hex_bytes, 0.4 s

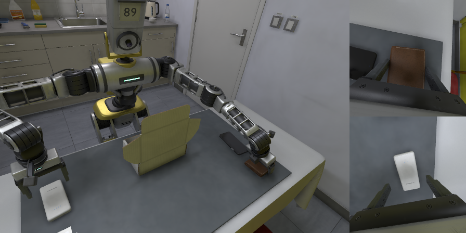R -359 566 357, 0 100 0, -78 0 -63, 94. L 439 636 558, 43 87 25, 50 0 -87, 92. Base. Camera 1412, 5 59 80, 100 -8 0

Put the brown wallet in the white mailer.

80080080080080080025A81D8007CA80080080043D800800800
